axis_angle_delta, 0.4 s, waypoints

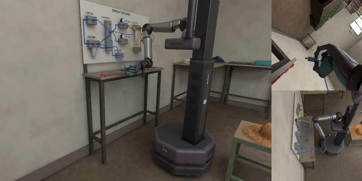R 276 455 829, 55 84 2, -79 53 -31, 0, tips 17 37 106, 24 52 108, 7 45 63, -10 43 56, -22 41 51. Base. Camera -670 1207 996, 71 -66 -25, -67 -74 2

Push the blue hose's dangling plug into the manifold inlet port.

position: 2.6 -5.2 9.8; rotation: -0.11 -0.97 0.22 19.6; gripper: 0.1; thumb: 0.1 0.8 -0.5; index: -0.3 -0.7 -0.5; middle: 0.0 0.0 0.0; ring: 0.0 -0.1 0.0; little: 0.0 0.0 0.0
base: 0.0 0.0 0.0
